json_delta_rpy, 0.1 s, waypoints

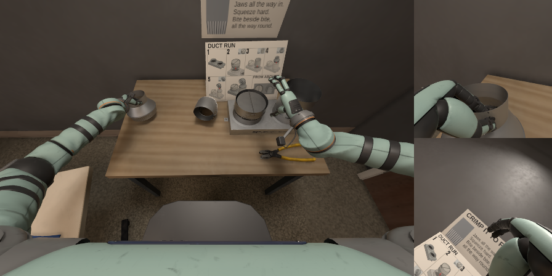R 496 -221 297, 77 28 -57, 54 19 82, 81, tips 13 -21 98, 17 100 98, 3 100 99. L 640 329 125, 48 -47 -74, -70 -72 1, 0, tips 13 -34 104, 18 -43 106, 3 -42 105. Base. Head 0 54. Camera 106 0 680, 51 0 -86, 0 -100 0

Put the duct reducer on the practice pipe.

{"right": {"position": {"x": -0.1, "y": -0.6, "z": 0.4}, "thumb": {"thumb_x": -0.1, "thumb_y": -0.3, "thumb_z": 0.1}, "index": {"index_x": 0.0, "index_y": 0.1, "index_z": 0.0}, "middle": {"middle_x": 0.0, "middle_y": 0.1, "middle_z": 0.0}}, "left": {"position": {"x": 0.2, "y": -0.1, "z": 13.0}, "rotation": {"roll": 0.4, "pitch": -0.6, "yaw": -0.7}, "thumb": {"thumb_x": 4.6, "thumb_y": -34.2, "thumb_z": -22.2}, "index": {"index_x": -2.9, "index_y": 26.6, "index_z": -15.7}, "middle": {"middle_x": 1.0, "middle_y": 12.0, "middle_z": -7.7}}, "base": {"forward": -0.1, "left": 0.1, "turn_left": 0.0}}
